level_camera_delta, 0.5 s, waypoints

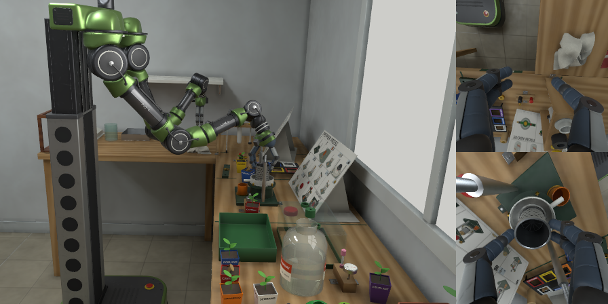R 164 504 1614, -1 100 0, -88 -1 48, 54, tips 0 -36 145, 12 35 147, -12 35 147. L -138 437 2177, 0 100 -1, 2 1 100, 64, tips 0 41 145, 12 -39 147, -12 -40 147. Base. Camera 1451, 1 27 96, 100 -3 0

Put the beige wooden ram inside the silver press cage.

R489415483500502500514t500493500i500507500m500507500 L636426547501525500501t500500500i500500500m500500500 B500500500
